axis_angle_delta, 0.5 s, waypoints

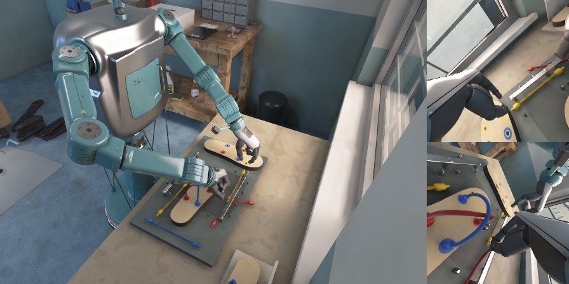R 585 -196 69, 36 0 -93, 0 100 0, 0, tips 15 39 124, 18 51 125, 6 44 69. L 597 -15 89, 0 -4 -100, -100 -1 0, 10, tips 15 -29 124, 16 -64 125, 7 -44 74. Base. Camera 806 -745 817, -33 68 -65, 89 46 3

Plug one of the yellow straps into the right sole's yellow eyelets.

right position: 0.0 0.0 0.0; rotation: -0.06 -0.06 1.00 0.8; thumb: 0.1 0.4 -0.1; index: 0.0 -0.4 -0.1; middle: 0.0 0.0 0.0
left position: -0.2 -0.8 -4.8; rotation: -0.57 -0.04 0.82 14.7; gripper: 1.0; index: 0.0 0.0 0.0; middle: 0.0 0.0 0.1
base: 0.0 -0.1 0.0
